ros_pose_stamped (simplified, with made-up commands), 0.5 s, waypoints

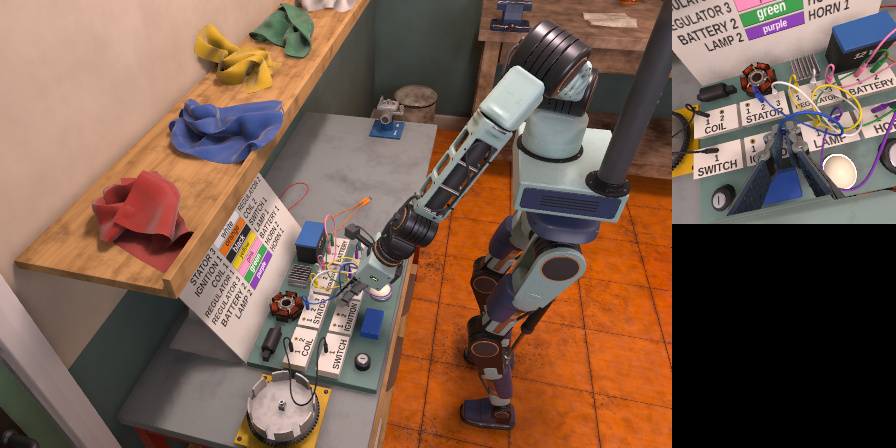R 441 402 867, 51 -1 -86, 0 -100 1, 8. Base. Camera 244 1104 1721, 21 -72 -66, -97 -25 -3
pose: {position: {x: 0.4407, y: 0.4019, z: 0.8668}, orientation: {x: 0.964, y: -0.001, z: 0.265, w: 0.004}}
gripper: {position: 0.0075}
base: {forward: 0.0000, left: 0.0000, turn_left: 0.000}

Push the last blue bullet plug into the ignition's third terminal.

pose: {position: {x: 0.4394, y: 0.4017, z: 0.8519}, orientation: {x: 0.967, y: -0.003, z: 0.254, w: 0.007}}
gripper: {position: 0.0008}
base: {forward: -0.0003, left: 0.0004, turn_left: 0.000}
